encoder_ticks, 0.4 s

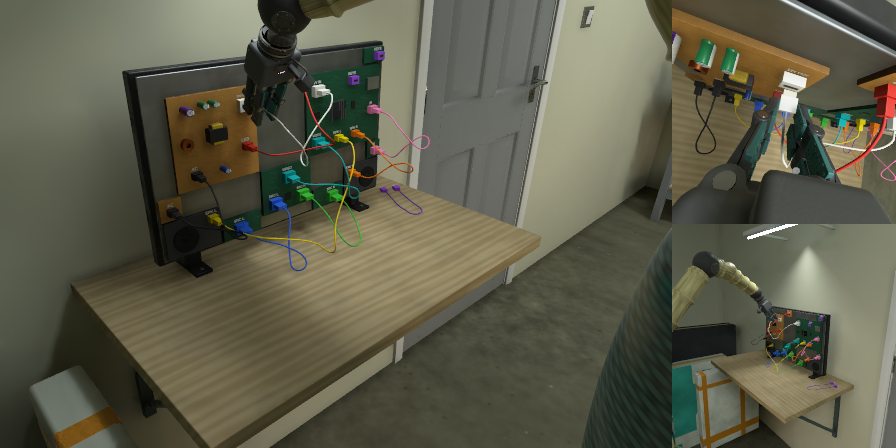R joints 146 -5 35 80 -49 -49 50, 885 100 340, 57 -8 -82, 6 -99 13, 22. Torso joints 551. Camera 14 575 589, 71 -54 -45, -60 -80 1
3712,1994,2446,2957,1489,1491,2612,22,551

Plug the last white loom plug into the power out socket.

3706,1990,2444,2944,1492,1486,2612,0,551
